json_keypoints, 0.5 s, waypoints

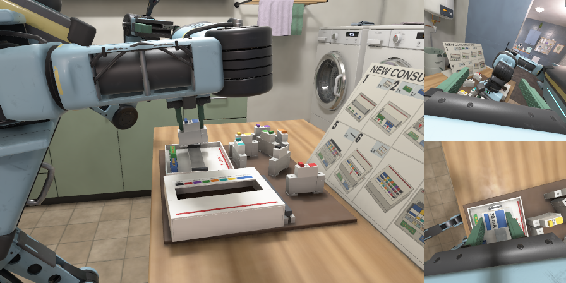R 431 46 101, 17 31 -94, 97 -23 10, 44. L 402 131 342, 25 -97 -7, -96 -25 7, 110. Base. Camera 182 -755 344, 34 88 -33, 93 -36 -1
{"right": {"points": [410.9, 8.7, 213.5, 400.0, 53.1, 97.9, 462.5, 38.4, 104.4]}, "left": {"points": [372.2, 246.9, 350.2, 339.5, 114.4, 346.4, 464.9, 147.5, 337.1]}, "base": [0.0, 0.0, 0.000]}

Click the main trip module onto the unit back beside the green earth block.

{"right": {"points": [409.6, 9.2, 205.0, 403.8, 53.1, 90.1, 457.5, 40.4, 96.0]}, "left": {"points": [371.7, 247.1, 350.6, 339.0, 114.6, 346.8, 464.4, 147.7, 337.7]}, "base": [0.2, -0.1, 0.000]}
